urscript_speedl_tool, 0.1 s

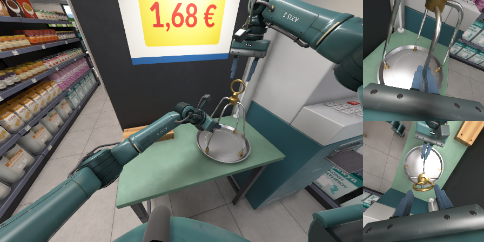R 233 152 483, -1 100 0, -81 -1 59, 50. L 168 363 435, 75 58 31, 43 -7 -90, 7. Base. Camera 527, 0 61 79, 100 0 0

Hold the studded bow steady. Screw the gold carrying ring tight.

speedl(in_tool([0.008, -0.002, 0.075, 0.01, 0.00, -1.53]), a=5) # right
rq_move(232) # right
speedl(in_tool([0.000, 0.000, 0.000, 0.00, 0.00, 0.00]), a=5) # left
rq_move(255) # left
set_base([0.000, 0.000, 0.00])
